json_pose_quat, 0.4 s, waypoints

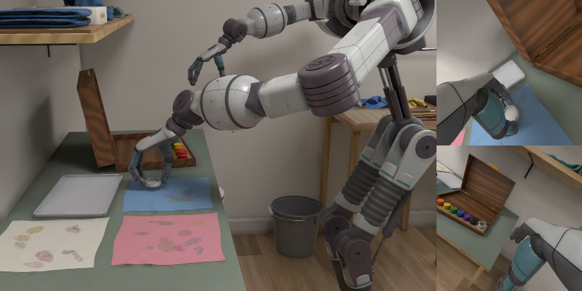R 529 -501 209, 3 6 -100, 99 11 4, 118, tips 22 -11 153, 30 127 154, 5 128 154. L 763 204 37, 3 0 -100, -100 8 -3, 40, tips 22 -24 153, 30 -85 154, 5 -85 155. Base. Camera 712 1601 553, -10 -95 -29, -99 11 0
{"right": {"position": [0.529, -0.501, 0.209], "rotation": [0.007, -0.668, -0.743, -0.030], "gripper": 0.118, "thumb": [0.022, -0.011, 0.153], "index": [0.030, 0.127, 0.154], "middle": [0.005, 0.128, 0.154]}, "left": {"position": [0.763, 0.204, 0.037], "rotation": [0.012, -0.677, 0.735, -0.011], "gripper": 0.040, "thumb": [0.022, -0.024, 0.153], "index": [0.030, -0.085, 0.154], "middle": [0.005, -0.085, 0.155]}, "base": [0.000, 0.000, 0.000]}

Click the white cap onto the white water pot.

{"right": {"position": [0.562, -0.420, 0.211], "rotation": [0.026, -0.640, -0.756, -0.135], "gripper": 0.108, "thumb": [0.022, -0.005, 0.153], "index": [0.030, 0.123, 0.155], "middle": [0.005, 0.123, 0.154]}, "left": {"position": [0.763, 0.204, 0.057], "rotation": [0.010, -0.674, 0.738, -0.010], "gripper": 0.026, "thumb": [0.022, -0.032, 0.152], "index": [0.030, -0.082, 0.154], "middle": [0.006, -0.082, 0.155]}, "base": [0.000, 0.000, -0.001]}
